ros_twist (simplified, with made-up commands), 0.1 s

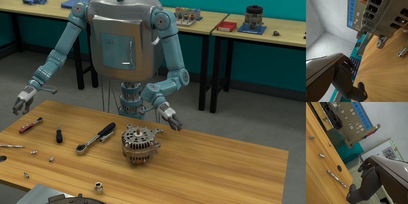R 687 -231 121, 46 -24 -86, 89 15 43, 28, tips 17 16 108, 16 75 108, 6 44 74. L 491 465 80, 2 59 -81, -67 -59 -45, 26, tips 16 -16 108, 17 -70 108, 6 -43 74. Base. Camera 1755 866 958, -81 -33 -48, -38 93 -1

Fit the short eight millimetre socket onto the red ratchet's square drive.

right_twist: {linear: {x: -0.134, y: -0.050, z: 0.067}, angular: {x: 0.65, y: 0.21, z: 0.01}}
right_gripper: {position: 0.016}
right_thumb: {thumb_x: 0.000, thumb_y: 0.000, thumb_z: 0.000}
right_index: {index_x: -0.008, index_y: 0.027, index_z: 0.000}
right_middle: {middle_x: 0.000, middle_y: 0.000, middle_z: 0.000}
left_twist: {linear: {x: 0.006, y: -0.010, z: 0.004}, angular: {x: -0.58, y: -0.25, z: -0.07}}
left_gripper: {position: 0.015}
left_thumb: {thumb_x: 0.002, thumb_y: -0.017, thumb_z: 0.001}
left_index: {index_x: 0.000, index_y: 0.000, index_z: 0.000}
left_middle: {middle_x: 0.000, middle_y: 0.000, middle_z: 0.000}
cmd_vel: {linear: {x: 0.000, y: 0.000}, angular: {z: 0.00}}
